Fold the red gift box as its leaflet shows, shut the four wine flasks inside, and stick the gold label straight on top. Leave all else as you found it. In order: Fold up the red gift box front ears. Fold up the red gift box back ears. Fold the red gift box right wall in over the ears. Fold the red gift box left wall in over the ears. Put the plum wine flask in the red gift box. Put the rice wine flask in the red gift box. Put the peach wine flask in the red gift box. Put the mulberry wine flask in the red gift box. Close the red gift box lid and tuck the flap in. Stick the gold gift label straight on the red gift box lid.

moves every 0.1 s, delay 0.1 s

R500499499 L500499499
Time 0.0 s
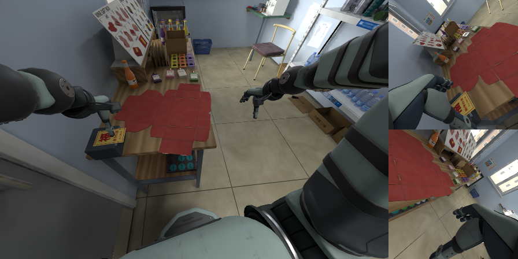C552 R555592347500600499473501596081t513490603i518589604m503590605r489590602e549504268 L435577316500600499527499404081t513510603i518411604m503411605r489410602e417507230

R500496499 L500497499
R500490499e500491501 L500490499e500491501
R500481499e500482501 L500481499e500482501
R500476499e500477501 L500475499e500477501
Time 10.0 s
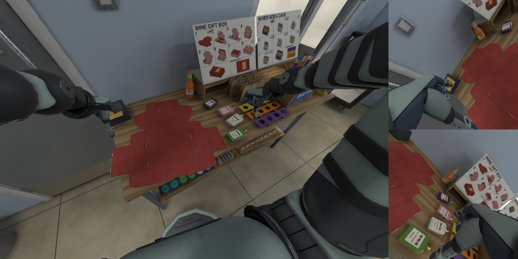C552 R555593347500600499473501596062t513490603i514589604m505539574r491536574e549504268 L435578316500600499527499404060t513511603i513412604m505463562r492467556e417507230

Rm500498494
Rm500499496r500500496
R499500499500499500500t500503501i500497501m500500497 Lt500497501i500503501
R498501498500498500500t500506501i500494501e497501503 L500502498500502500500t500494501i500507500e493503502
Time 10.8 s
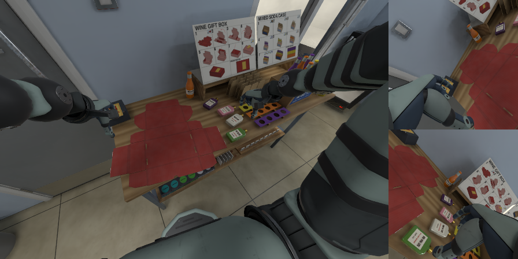C552 R553594345499600500466500594043t513501602i513576601m505537563r491534556e547504270 L435580314500600500519500402042t513499602i513426599m505463562r492467556e412510230

R486513487501483502500t500509493i500496497e497505513 L497519490502516499500t500493491i500503494e463525498
R485513486501482502500t500511498i501489497m500500498r500500498e498505515 L497521489502518499500i500502498e462530497
R485514485501482502500t500499499i500499498m500499500r500500499e498506517 L498521488502519499500t499498499i500503499e463533497
R485514485502481502500t500500498i500500499m500500501e500507517 L498521488502519499500t500492500i501510498m500500498r500500498e465535497
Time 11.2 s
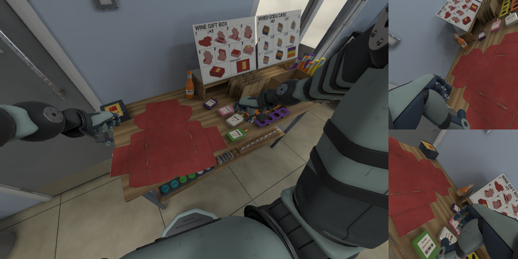C552 R547600340497600501444498583026t513513593i514565594m505537562r491534555e546506275 L434589311502600502494502400030t513490591i513431591m505463562r492467556e397520230

R485514486502481502500t500498497i499503498m500500501r500500501 L498521489503518500500t500499499i500501500m499500500r500500499e469537496
R485514486501481502500t500500498 L498521489503518500500m500500501e473537494
R485514485501482502500 L499521489502519499500i499495501m500500501
R485514485501482502500 L499521488501519499500
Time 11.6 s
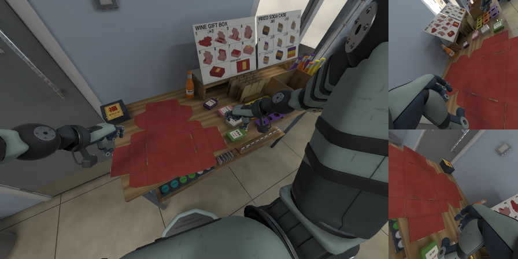C552 R540606335494600502423494564028t513511591i513567591m505537563r491534555e547508281 L434597306504600505468506405027t513488591i513434591m505463562r492467555e384535227

R485514486501481502500 L498521488502519499500
R485514486501481502500 L497522489502519499500
R485514486501481502500 L498522490502519499500
R485514485501481502500 L498521489502519500500
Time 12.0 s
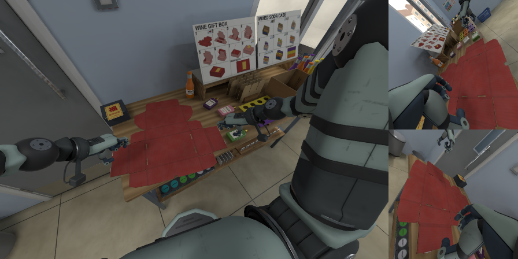C552 R533612329491600502409491541028t513511590i513568591m505537563r491534555e550511287 L433607302507600506443509418028t513489590i513433591m505463563r492467555e377547223

R485514486501482502500 L498521489502519500500
R486514486501482502500 L498521489502518499500
R485515486501482502500 L498521489502518499500
R485515486501482502500e499512515 L498522489502518500500
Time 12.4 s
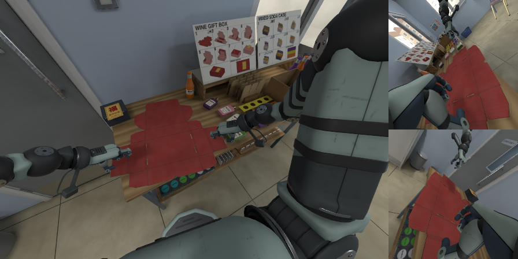C552 R527618323488599500402488515028t513511590i513568591m505537563r491534555e550516293 L432616298510599507424512436028t513489590i513433591m505463563r492467555e374554221

R487520488501484501500 L499527491502516500500
R491530492501489501500 L501535494501511500500
R494535495501494501500 L502537497500507500500
R496531498 L503532499500503500500
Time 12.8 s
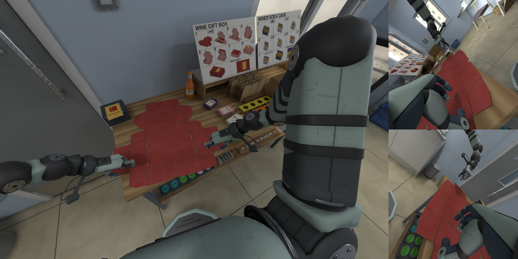C552 R522629319486599499401486495028t513511590i513568591m505537563r491534555e549522301 L432629295512599506413514453028t513489590i513433591m505463563r492467555e374558224

R499521499 L503521499
R500509498 L502509499
hold
hold
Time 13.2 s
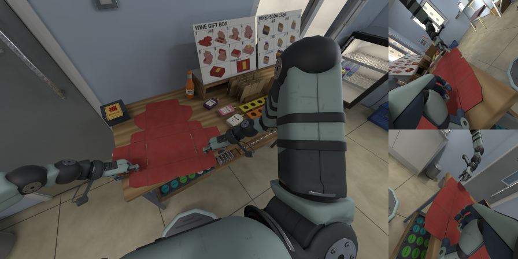C552 R521636319486599499401486494028t513511590i513568591m505537563r491534555e549530307 L433636294512599506412514455028t513489590i513433591m505463563r492467555e374559228

L500499499
hold
hold
R502499499 L501498499
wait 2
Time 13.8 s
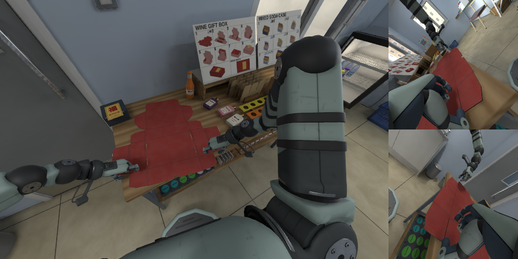C552 R521636319486599499401486494028t513511590i513568591m505537563r491534555e549530307 L432636294512599506412514454028t513489590i513433591m505463563r492467555e374559228

hold
hold
R500502499 L500502499
R500504498 L500504498
R500506498 L500505498
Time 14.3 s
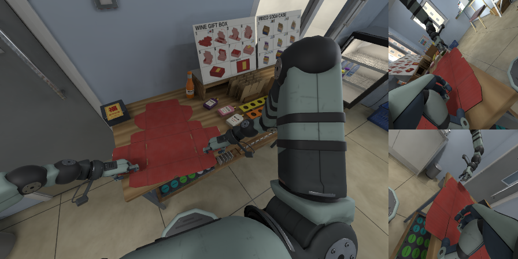C552 R521636319486599499401486494028t513511590i513568591m505537563r491534555e549530307 L432636294512599506412514455028t513489590i513433591m505463563r492467555e374559228

R500506498 L501505499
R500505498 L501506499
R500505498 L500506499
R500505498 L500505498
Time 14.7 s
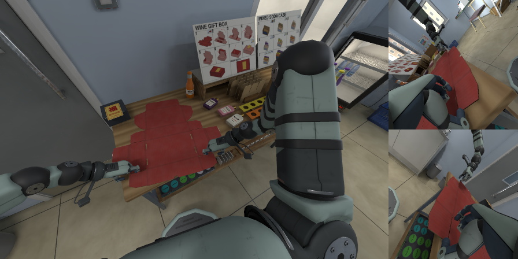C552 R521638318486599499401486495028t513511590i513568591m505537563r491534555e549532309 L432639294512599506412514455028t513489590i513433591m505463563r492467555e374560229

R500506498 L500505499
R500506499 L500505499
R500505499 L500505499
R500505498 L500505498
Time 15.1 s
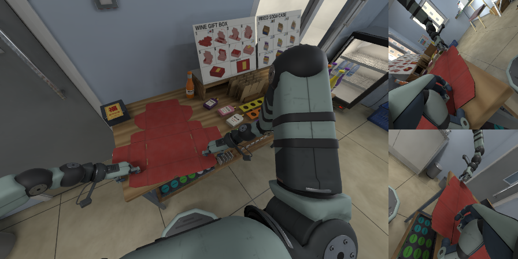C552 R520641318486599499401486494028t513511590i513568591m505537563r491534555e549534310 L432641294513599506412514454028t513489590i513433591m505463563r492467555e374561229

R500505498 L501505498
R500505498 L501505499
R500505498 L500505499500501500500
R500506498 L500505499
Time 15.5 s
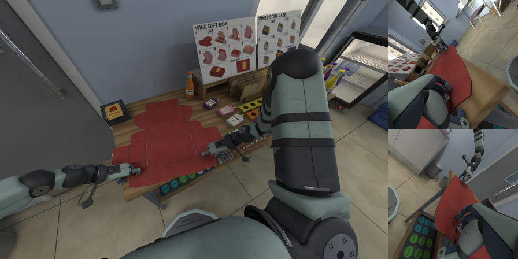C552 R520643317486599499401486495028t513511590i513568591m505537563r491534555e549536311 L432643294513599506412514455028t513489590i513433591m505463563r492467555e374562230

R501498500 L501499499500500500500
hold
hold
hold
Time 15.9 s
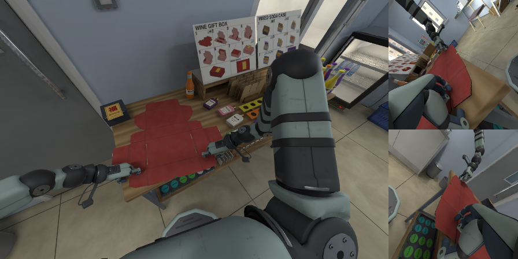C552 R520644317486599499401486495028t513511590i513568591m505537563r491534555e549536311 L432643294513599506412514455028t513489590i513433591m505463563r492467555e374561230

hold
hold
R495502497500501500500 L504501501
R489503495 L509503502
R488502495 L511503502
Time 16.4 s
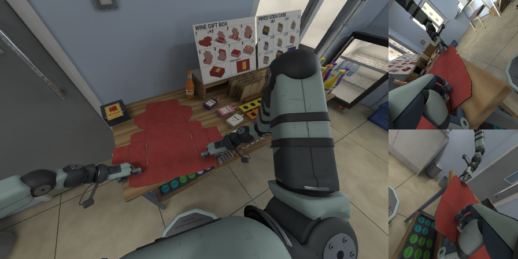C552 R519644317486599499401486495028t513511590i513568591m505537563r491534555e549536312 L433644294513599506412514455028t513489590i513433591m505463563r492467555e374561231

R490501496 L511503502500501500500
R493500497 L509503501
Lt501497500
Rt501504500i501497500
